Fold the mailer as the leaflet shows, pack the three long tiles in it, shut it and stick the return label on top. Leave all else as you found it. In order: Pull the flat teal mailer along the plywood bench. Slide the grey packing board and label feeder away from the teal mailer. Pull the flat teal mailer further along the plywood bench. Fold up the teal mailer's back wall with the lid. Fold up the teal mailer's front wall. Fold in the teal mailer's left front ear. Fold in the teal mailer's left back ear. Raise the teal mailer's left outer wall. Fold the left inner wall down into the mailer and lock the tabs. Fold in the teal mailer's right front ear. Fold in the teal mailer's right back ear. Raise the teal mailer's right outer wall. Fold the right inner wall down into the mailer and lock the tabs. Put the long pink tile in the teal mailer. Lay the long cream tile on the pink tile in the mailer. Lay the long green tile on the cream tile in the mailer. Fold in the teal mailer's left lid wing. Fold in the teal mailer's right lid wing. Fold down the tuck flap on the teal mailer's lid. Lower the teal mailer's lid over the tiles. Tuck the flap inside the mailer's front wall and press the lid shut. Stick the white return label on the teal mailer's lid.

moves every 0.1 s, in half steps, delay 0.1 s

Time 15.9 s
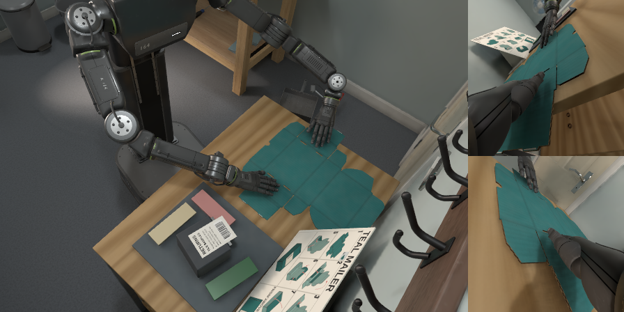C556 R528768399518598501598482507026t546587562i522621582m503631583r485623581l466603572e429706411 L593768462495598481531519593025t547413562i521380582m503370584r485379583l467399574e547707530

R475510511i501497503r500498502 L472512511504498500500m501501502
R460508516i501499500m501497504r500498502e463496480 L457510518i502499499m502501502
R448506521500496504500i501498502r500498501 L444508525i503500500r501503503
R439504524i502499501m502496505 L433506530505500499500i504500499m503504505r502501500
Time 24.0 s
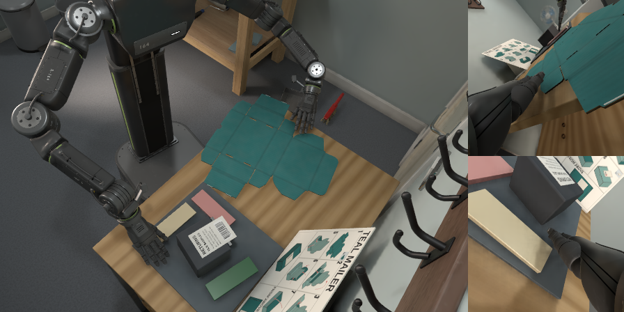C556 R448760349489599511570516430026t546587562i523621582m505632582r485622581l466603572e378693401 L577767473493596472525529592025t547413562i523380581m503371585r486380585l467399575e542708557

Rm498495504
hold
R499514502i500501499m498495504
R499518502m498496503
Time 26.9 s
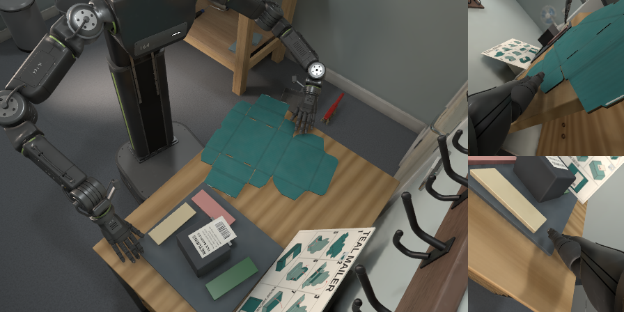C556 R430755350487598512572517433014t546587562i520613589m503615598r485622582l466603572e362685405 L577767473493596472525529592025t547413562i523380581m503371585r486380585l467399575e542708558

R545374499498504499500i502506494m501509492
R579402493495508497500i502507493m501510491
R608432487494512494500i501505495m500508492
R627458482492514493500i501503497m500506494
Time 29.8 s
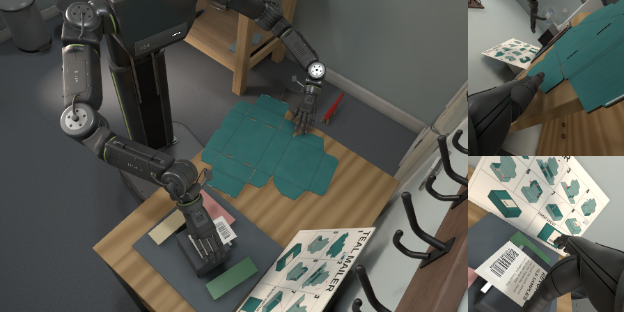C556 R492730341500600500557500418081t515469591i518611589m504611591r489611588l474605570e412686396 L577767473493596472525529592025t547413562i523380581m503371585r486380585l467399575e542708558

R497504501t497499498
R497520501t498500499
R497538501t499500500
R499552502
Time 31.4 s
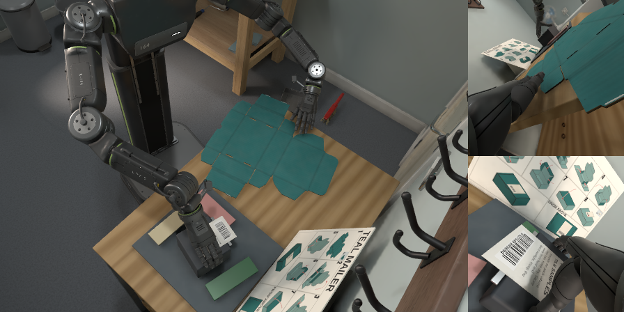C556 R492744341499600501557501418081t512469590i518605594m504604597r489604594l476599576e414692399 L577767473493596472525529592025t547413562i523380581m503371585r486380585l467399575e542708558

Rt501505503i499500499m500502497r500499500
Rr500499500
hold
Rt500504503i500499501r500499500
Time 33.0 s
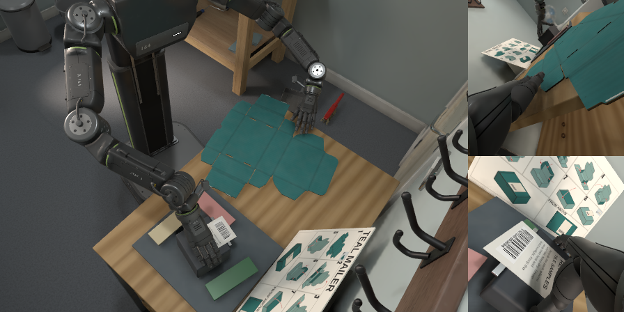C556 R490745342499600500558501419081t513471591i521611589m505609592r491609590l476597578e409693398 L578767473492596472525529592025t547413562i523380581m503371585r486380585l467399575e542708558

Rt500504503i497493504m498496502r498496502
hold
Rt499506504i497492506r498497502
Ri496491507m498494503r498497501
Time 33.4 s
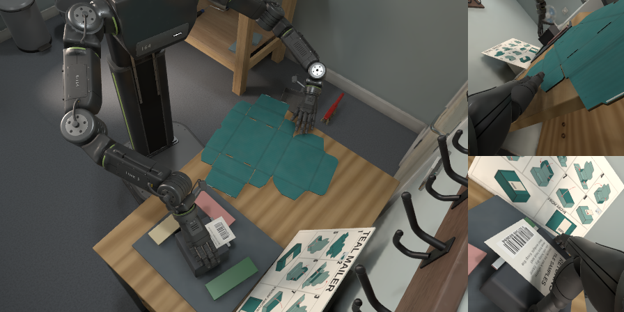C556 R488745342499600501558501419081t515472592i521613588m505611592r491611589l476598578e408693398 L578767473492596472525529592025t547413562i522380581m503371585r486380585l467399575e542708558

Rt498506504i496490507
R479506504
R475506506r499498501
R472508509
R470508512
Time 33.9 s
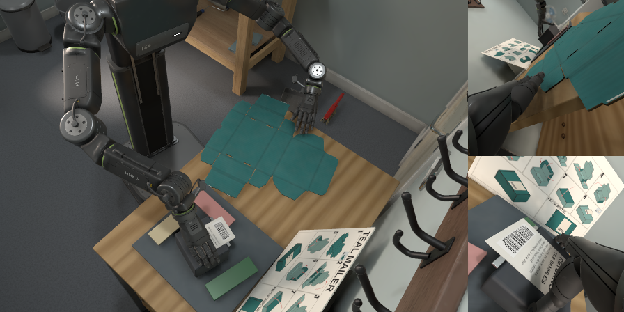C556 R488744342499600501558501419081t515474593i521614587m505612591r491612587l476598578e407693398 L578767473492596472525529592025t547413562i522380581m503371585r486380585l467399575e542708558

R469510514
R469510514
hold
hold
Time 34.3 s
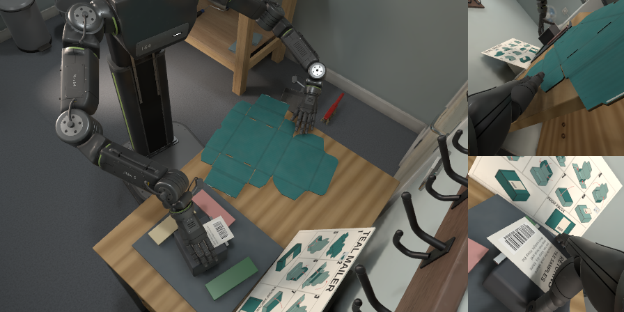C556 R486744343500600500558500419081t516475594i521616585m505614590r490613586l476598578e404693398 L578767473492596472525529592025t547413562i523380581m503371585r486380585l467399575e542708558

hold
hold
L470476468
L445460435501500498500
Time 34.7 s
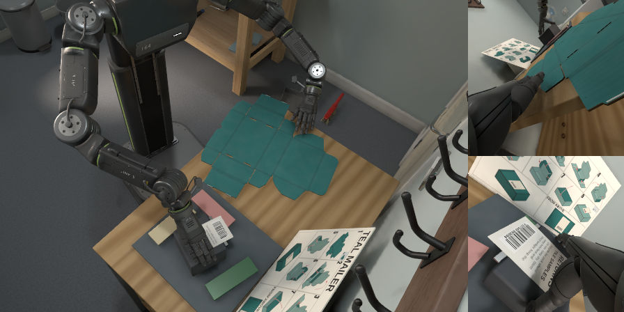C556 R486744343500600500558500418081t516475594i521617584m505614590r490614585l476598578e404693398 L577767472492596472525529592025t547413562i522380581m503371585r486380585l467399575e542708558

L426454401504502498500
L420460383508504495500
L419470373510506494500
L421476370512506495500e515510400
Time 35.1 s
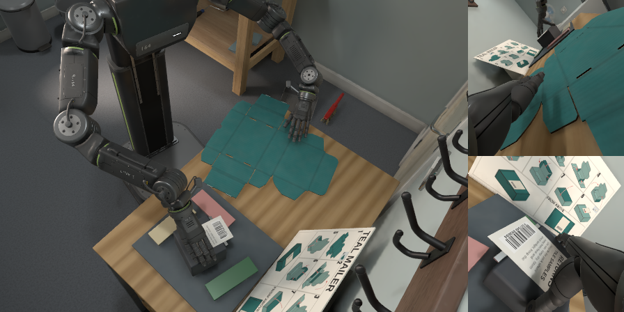C556 R486744343500600500558500418081t516475594i521617584m505614590r490614585l476598578e404693398 L567762456493597476527525593025t547413562i522380581m503371585r486380585l467399575e544708552

L421480367513506494500
L422482365513506494500
L422484365513506494500
L423484366513506494500
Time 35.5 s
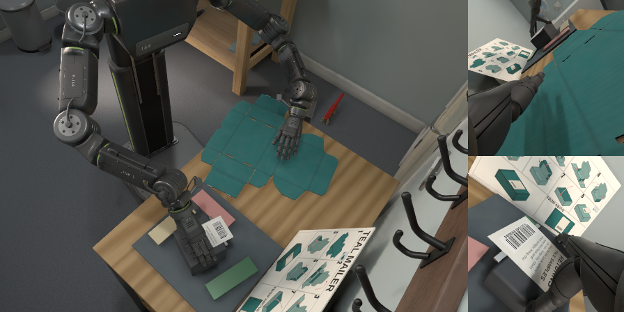C556 R486744343500600500558500418081t516475594i521617584m505614590r490614585l476598578e404693398 L555760436495598483531517594025t547413562i522380581m503371585r486380585l467399575e545710535

L422482368513506494500
L422484368515506495500
L421486367513506494500
L420492369513506494500
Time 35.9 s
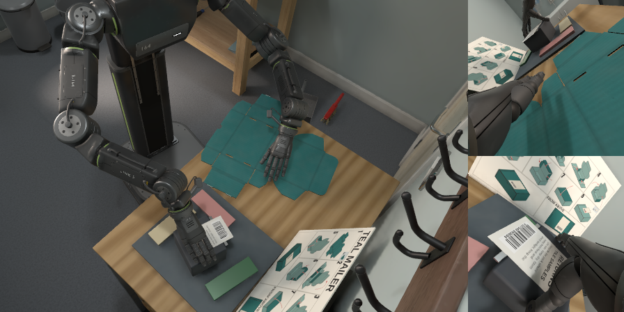C556 R486744343500600500558500418081t516475594i521617584m505614590r490614585l476598578e404693398 L544758415497600491534509594025t547413562i522380581m503371585r486380585l467399575e541710513

L419514378510506494500
L421534390
L434540419
L450534447
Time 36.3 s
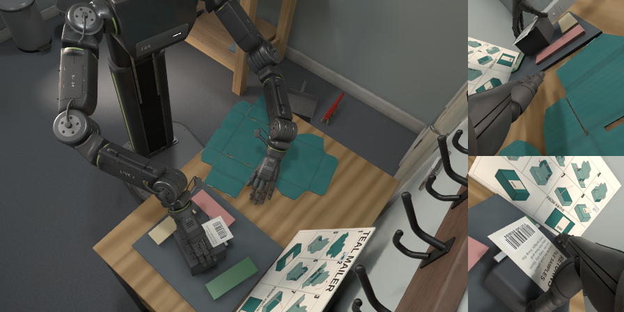C556 R486744343500600500558500418081t516475594i521617584m505614590r490614585l476598578e404693398 L533762397498600497537504593025t547413562i522380581m503371585r486380585l467399575e530707492

L467520469499500497500
L478508482
R482512508 L485502491
hold
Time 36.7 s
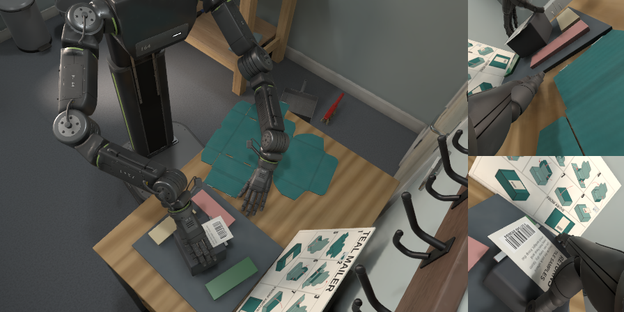C556 R486744343500600500558500418081t516475594i521617584m505614590r490614585l476598578e404693398 L530765392499600497537504593025t547413562i522380581m503371585r486380584l467399575e525707486

Lr500498498
Lm501501501r500498497
hold
Lr500500499l499498497
Lm501501502
R480512507 L489498503
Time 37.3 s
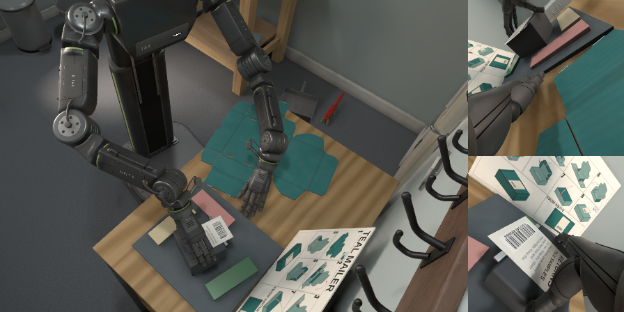C556 R485744343500600500558500418081t516475594i521617584m505614590r490614585l476598578e404693398 L529765392499600496537504593025t547413562i522380581m503371585r486381585l467399574e525707486

R477512507 L484498500503502499500r499498497
R473512507 L473498498m501500500
R465512507 L467498497m502501501r500497496
R460512509 L461500495m504501501r500497496
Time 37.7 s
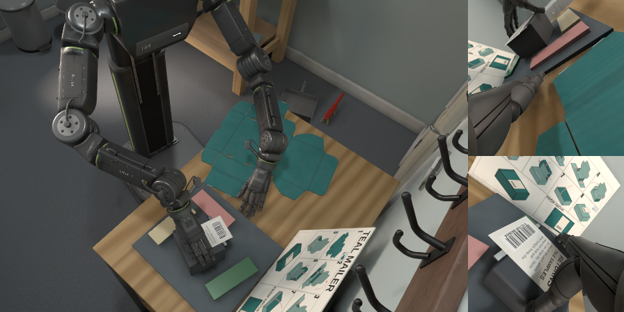C556 R484744344500600500558500418081t516475594i520617584m504614590r490614585l476598578e403693398 L528765392498600495536505593023t547413562i521380582m499373587r485381585l467399574e525707486

R455512508 L458502496i501501501m505499499
R454512507 L455502497i503500501m508499499
R458512508 L458502501m509499499
R465512507 L465502500i504499499m510498498
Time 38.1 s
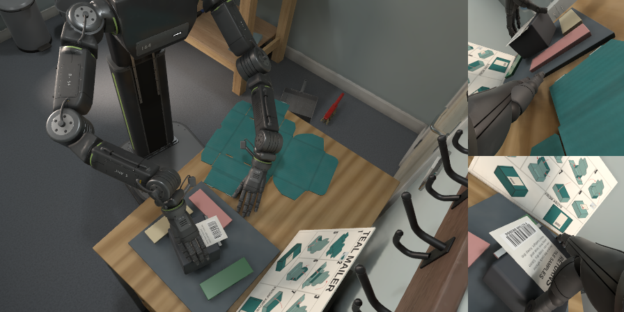C556 R480744344500600500557501418081t517475594i519617584m504614590r489613586l476598578e398693398 L524765392498600495535506593022t547413562i519382584m497373588r485380584l467399574e524709487

Li505498497m511497497
Li505497497m512497497
Li506496496m513497496
Li507496495m514497496
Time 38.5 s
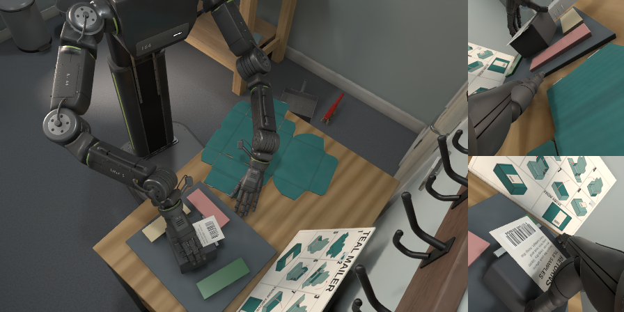C556 R479744344500600501557501418081t517475594i519617584m503614590r489613586l476598578e397693398 L523765392497600495534506594023t547413562i519382584m497373587r485380584l467398574e524709488

Li507497496m515497496
Li508496495m515498497
Lm516498497l500501500
R485510505 Li508496494m514498497
R484510504 L478498498m515499498
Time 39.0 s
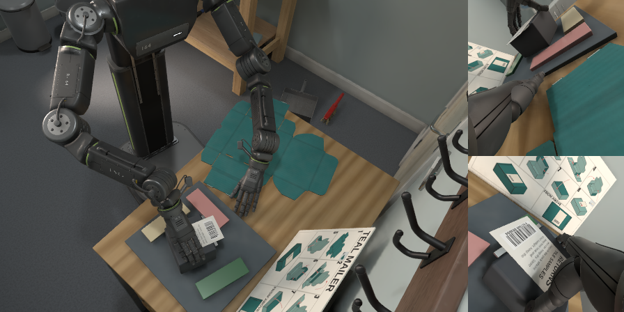C556 R479744344499600501557501418081t517474594i519617584m503614590r489613586l476598578e397693398 L523765392498600495534506594023t547413562i521381584m500372586r485380584l467399575e524709488

R479510504 L472498497i507496494m515499498l500497496
R475510504 L463498496505508496500i507495493m516499499
R470510503 L455498494i507495492m516499498e486490480
R467510504 L449498495i507495492m517498496
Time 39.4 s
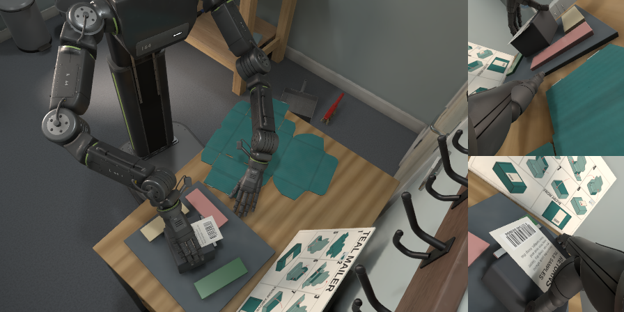C556 R477745344499600501556501417081t517473593i518615586m503612591r489611587l476598578e396693398 L521765392498600495534505594023t547413562i522382584m501372587r485380584l467399575e524709488

R465508505e474496501 L446498496i507495491m517498496l499498497
R462508505t498507504i501489508m502493503r501499501 L444500497m518497495
R461508507 L441500498i507494490r500497496
R461508507 L441500498i507494489m519497494
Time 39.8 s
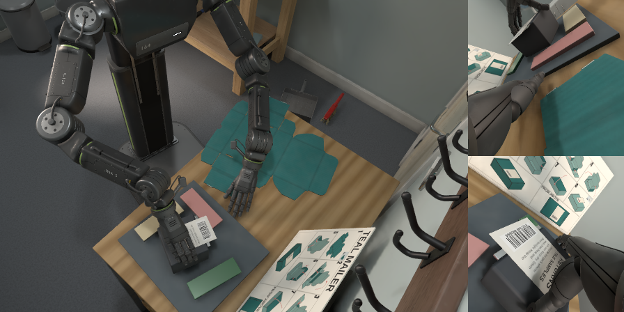C556 R473745344499600501556501417081t516473592i517615586m502611592r489611588l476598578e392692398 L517765392498600495533505594023t547413562i522382585m501372587r485380584l467399574e524710488

R463508508 L443500499i507494489
R468508507 L450500498i507494488m520497493
Li508493487
Rt500507505m502494503r500499501 Lm520497492r500498498
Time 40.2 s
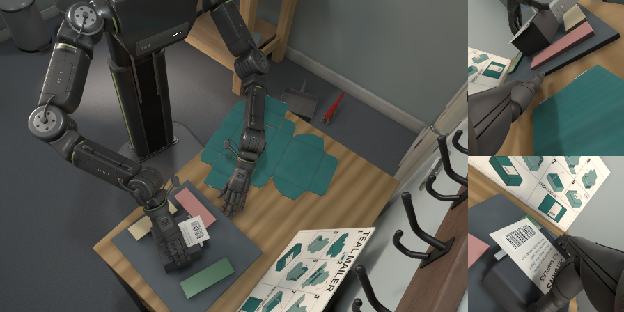C556 R469745344499600501556501417081t515473592i517615586m502611592r489611588l476598578e388692398 L512765392498600495532505595024t547413562i522381583m501372587r486379583l467399574e523711489

Li508491485m521498493r500498497
Li508493489m522498493
Li508493490r499498497
Ri501490508r499499501 Lm523497492r499498498
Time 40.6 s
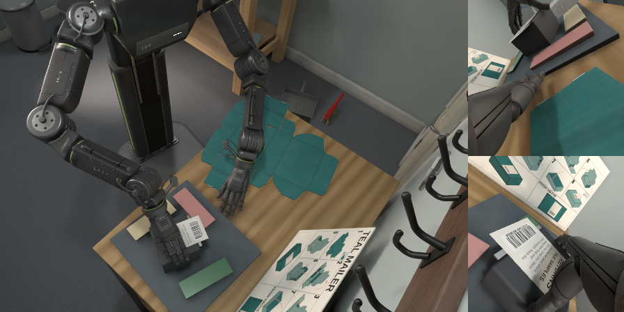C556 R468745344499600501556501417081t516473593i517615586m502612591r489611588l476598578e388692398 L512766392498600495532505595024t547413562i522381579m501371584r486379583l467399574e523711489

R496504502t500503502i501495504m501497502r500499500 L484494504r499498497
R502496497t500500499i500499500m500501500r501500500 L498492515i508492491m524497493r500498498
R504474493t500499499i500499500m500501499r501500500 L511476532i508493492m524497493
R503446495l500501499 L522452550m522499494r500501501l500501500
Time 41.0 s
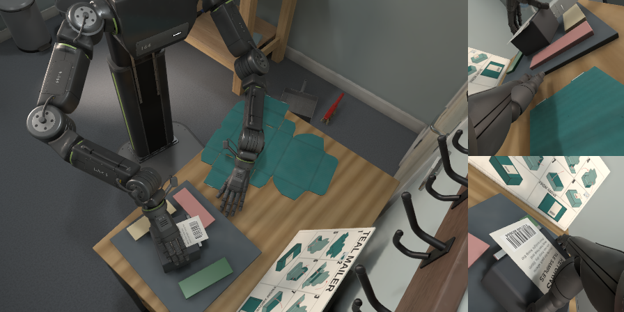C556 R469745344499600501556502417081t516472592i517615586m502612591r489611588l476598578e388691398 L512765393498600496532504594027t547413562i527376574m505370585r485377581l467398574e525711490

R483428513497500498500 L534446576i496503506m519501495r500501501
R455428545497502498500t498498498i500499501m501500499l499505495 L547460602i495505509m493501503
R426444575495506497500i501497503m501499500 L552476621503506499500i496505509m485499503l499497496
R406464596495510497500t498497497m501498500l499504495 L550488632i494503505m485499502
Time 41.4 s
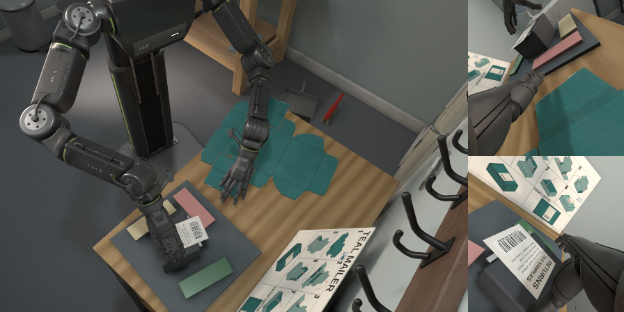C556 R465735346500600500556500417081t515471591i517614587m502613590r489611588l476601575e380688398 L517759403499600497537503593027t547413562i528376577m518370583r485378582l467401576e534712503

R396486606493512496500l499504495 L548492635503504499500i496502503m491502503e559492621
R394504612493514496500t499499499i500499501 L548494635m494502502
R409532611495512497500 L550494636503504499500m497501501
R430560610497510498500 L549494636l500498497
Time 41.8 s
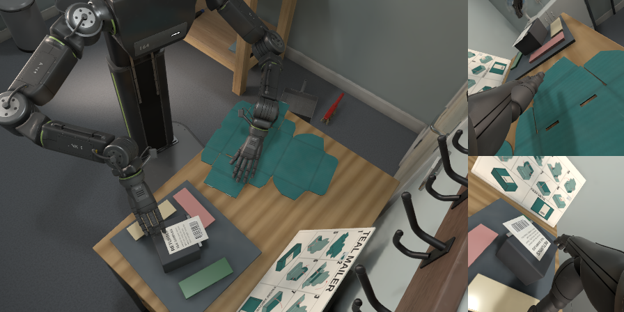C556 R450733361503600495551494414081t513469589i518611589m503611590r489611588l474605570e362683405 L524757424500600497538503592025t547413562i523379581m505371585r485378582l467399574e543710522

R453580600i500499500 L549494636
R471588585e478512517 L550494635
R481580568 L550494635503502499500
R488566551 L550496635504504500500
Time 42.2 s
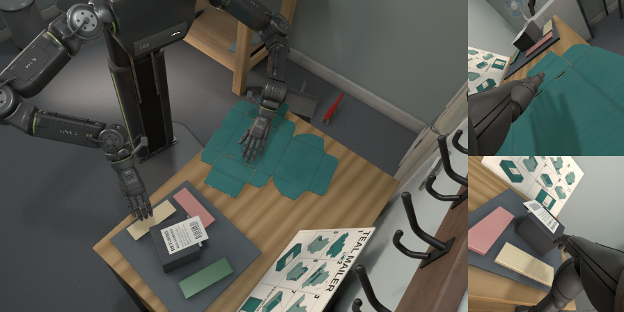C556 R443744376503600493548493412081t513469589i518610589m503611590r489611588l474606569e356684409 L532756444500600498539502592025t547413562i523379581m504371586r485378582l467399574e548705542

R493546535 L550494635
R495526520 L549494636
L549494636503502499500
L549494636503502499500
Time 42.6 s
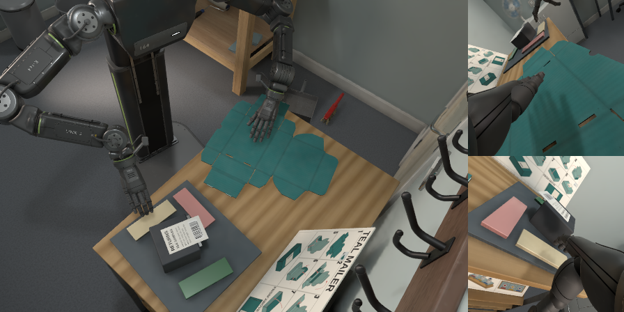C556 R441752381503600494548493412081t513469589i518610589m503611590r489611588l474606569e356686409 L540756464500600499541501591025t547413562i523379581m504371586r485378582l467399574e549695560

L549494633
L549494633503502499500
L541494608
L526496569
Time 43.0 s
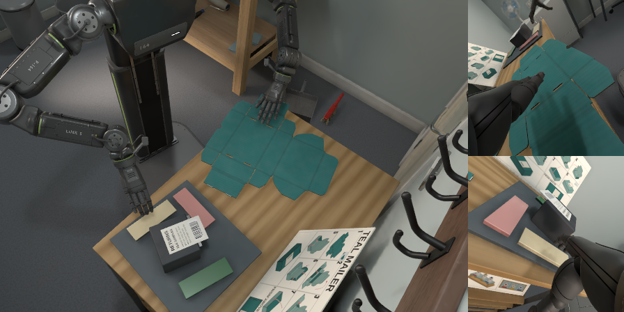C556 R441752381503600494548493412081t513469589i518610589m503611590r489611588l474606569e356686409 L547755485500600500542500591025t547413562i523379581m504371586r485378582l467399574e547680573

L513496533
hold
hold
hold
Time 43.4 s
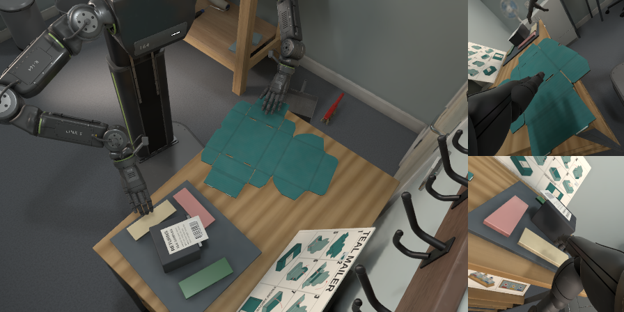C556 R441752381503600494548493412081t513469589i518610589m503611590r489611588l474606569e356686409 L550755491500600500542499591025t547413562i523379581m504371586r485378582l467399574e547677575

hold
hold
R499500502 L499500502
L499502502
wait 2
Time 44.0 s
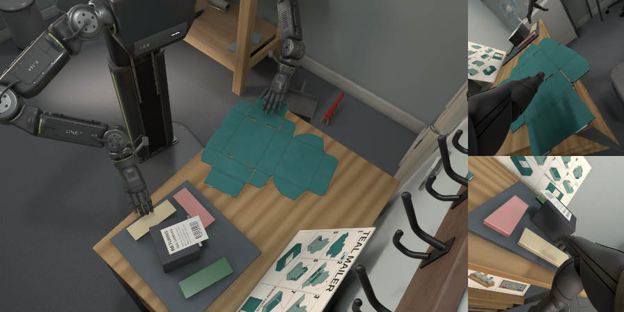C556 R441752381503600494548493412081t513469589i518610589m503611590r489611588l474606569e356686409 L550755491500600501542499591025t547413562i523379581m504371586r485378582l467399574e547677575

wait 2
Rt505503502i500501500
Rt530522509i502504498m501502501r500501500
Rt551551503i503505497m501510499r499502499l498499501
Rt550578487i504506495m501515497r497507496l496499501
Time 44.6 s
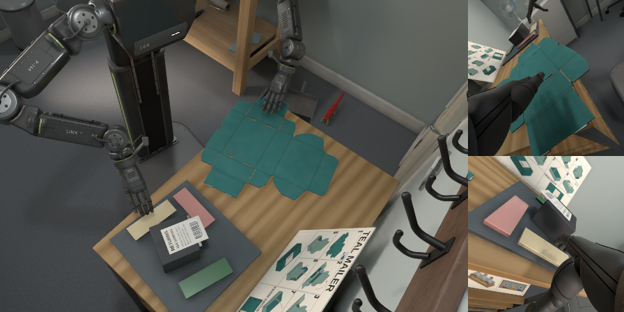C556 R441752381503600494548493412081t530480596i519613588m503612591r489612587l474606569e356686409 L550755491500600501542499591025t547413562i523379581m504371586r485378582l467399574e547677575

Rt519589469i503505495m500513496r497508496l494498501
Rt488572469i502504496m500506498r497505497l494499501
Rt478542480m500501500r499501500
Rt482516494m500502499r499502499
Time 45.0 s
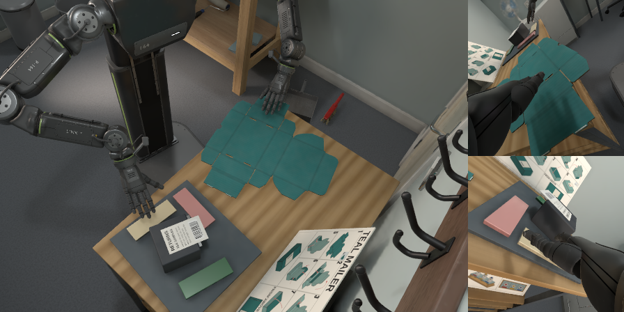C556 R441752381503600494548493412034t563576566i522618583m504627587r486620583l468602573e356686409 L550755491500600501542499591025t547413562i523379581m504371586r485378582l467399574e547677575

Rt488506499i500501499
R506506490t493503500i500501499l499500499
R520516470i500501499m500501499r500501499
R527522458m500501498r500501498l500500499
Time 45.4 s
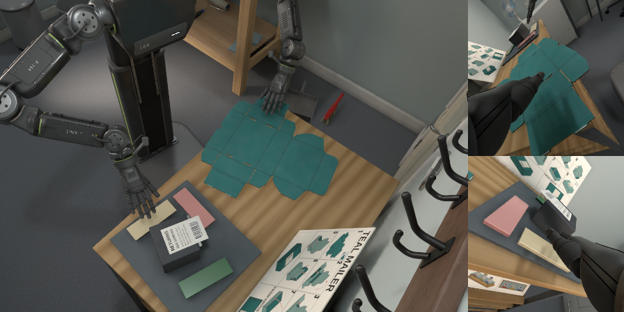C556 R442752380503600494548493412025t547587563i522620582m504629586r485622582l467602573e357687409 L550755491500600501542499591025t547413562i523379581m504371586r485378582l467399574e547677575

R529518455l500500499
R522512459l500500499
R514504469m500501498r500501499l500503497
R507500472m500501498r500501499
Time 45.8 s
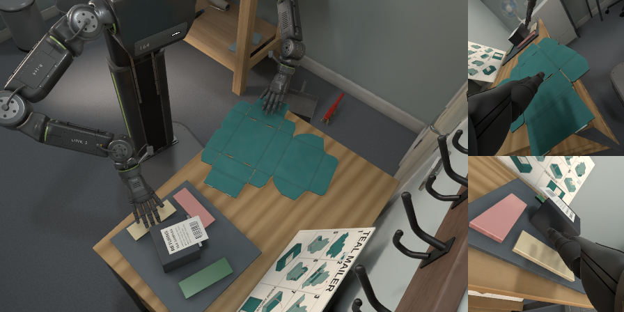C556 R446755374503600494548494412024t546587563i522620581m504628587r485621583l467600576e362690407 L550755491500600501542499591025t547413562i523379581m504371586r485378582l467399574e547677575

R499500469498498499500m501502498
R497502461500496500500m500503496r500502498l500500499 L501500498500502500500
R496506456502494501500l500500499
R495510453505494503500
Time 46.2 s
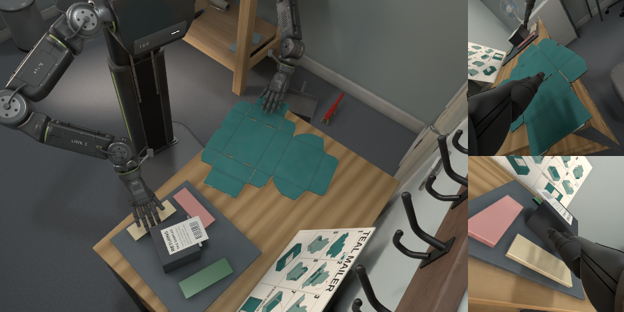C556 R446754371505600491549490413020t546587563i522620581m506620595r485622582l467602573e362690407 L550755492501600500542500591025t547413562i523379581m504371586r485378582l467399574e547677575

R495514453508494502500l499500500 L501502491
R495518453510494503500i499500500m496511489
R498516457509496505500m496512488
R499516467509498505500m495514486l500501499
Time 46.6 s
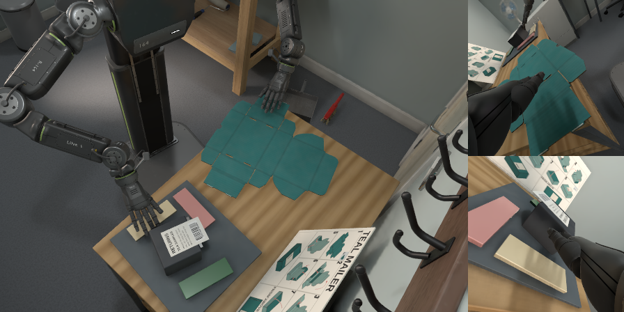C556 R445753366506599490553488416019t546587563i523620582m508617595r485622581l466601574e361689407 L550755492501600500543500590025t547413562i523379581m504371586r485378582l467399574e547677574

R499514474i498500501m495515485l500501499
Rm494515484l500502498
Rm493517482l500501499
Ri499501499m493517481
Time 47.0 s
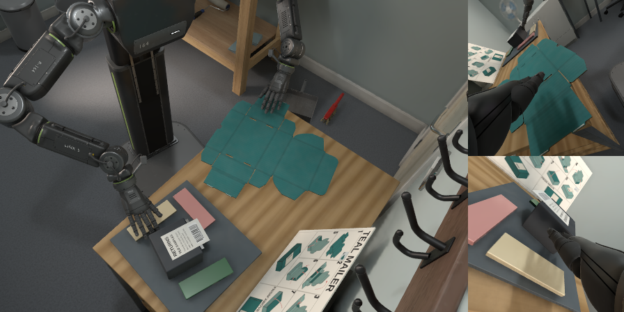C556 R445754365506599491554489417020t546587563i522621581m507619593r485622581l466603572e361689407 L550755492501600500543500590025t547413562i523379581m504371586r485378582l467399574e547677575

Rm492518480l500500499
Ri501500499m492518479
R494506503m491518478
R481496533i501500500m494515478l500500499
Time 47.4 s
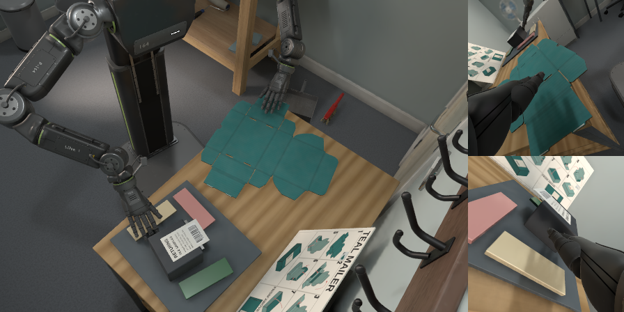C556 R445755364505600492554491416024t546587563i522620581m501626589r485622581l467602574e362689407 L550755492501600500543500590025t547413562i523379581m504371586r485378582l467399574e547677575

R472486567502490501500m497512481l500500499
R464480595500476500500m497509483l500500499
R472480606498462499500m504499502l500502497
R486484601499456497500m506494510
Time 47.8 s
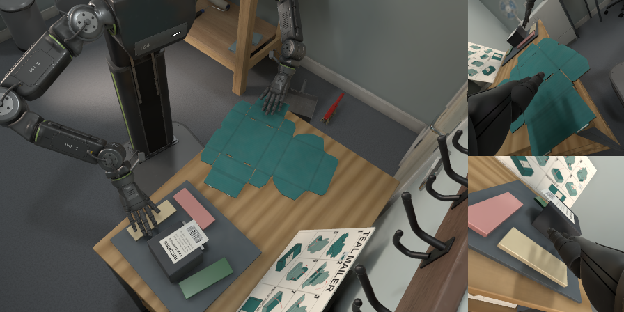C556 R442754373505600493559492419030t546587563i523621581m497639569r485622581l467600576e355684410 L550755491500600501543499590025t547413562i523379581m504371586r485378582l467399574e547677575

R507490590499452497500m506494511
R523496579499450497500m503495508
R537498571499450497500
R544500563499450497500
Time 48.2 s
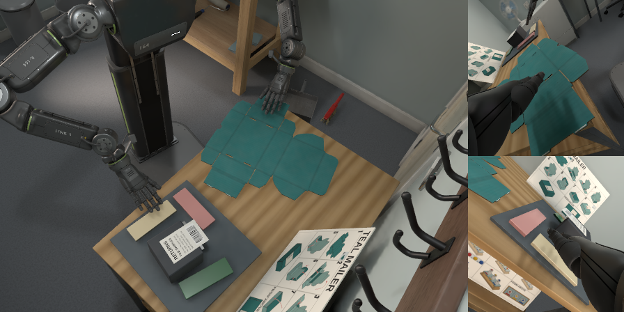C556 R443752386507600494577490437026t546587563i523621581m503631583r485622581l467601575e352682411 L550755491500600501543499590025t547413562i523379581m504371586r485378582l467399574e547677575

R550500560500450496500l499502497
R554502558499450495500e529514482
R561504555499450495500
R566504553499450495500
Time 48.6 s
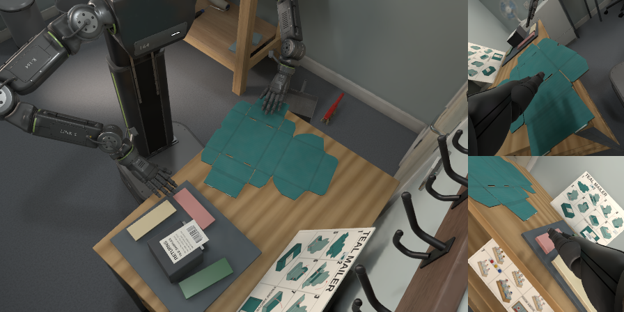C556 R451753396511599495591488459026t546587563i523621581m503631584r485622581l467601575e356684409 L550755491500600500543499590025t547413562i523379581m504371586r485378582l467399574e547677575

R573506550499450497500
R584510547499450497500
R595512544500450496500
R606516542500450496500
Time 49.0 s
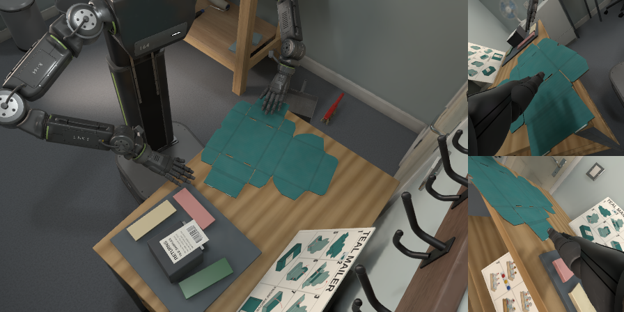C556 R462754403513599498598487485026t546587563i523621581m503631584r485622581l467601575e365689404 L550755491500600500543499590025t547413562i523379581m504371586r485378582l467399574e547677575

R615516538500450496500
R619518538499450495500
R622518537499450495500
R624516538499450495500
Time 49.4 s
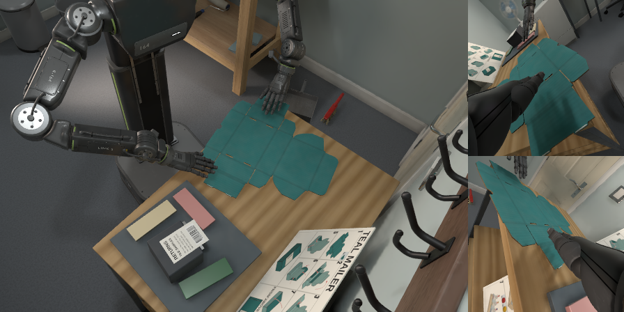C556 R480757409515599502598485512026t546587563i523621581m503631584r485622581l467601575e384692399 L550755491501600501543499590025t547413562i523379581m504371586r485378582l467399574e547677575

R600512531500460496500
R565506520
hold
R509500505499496497500
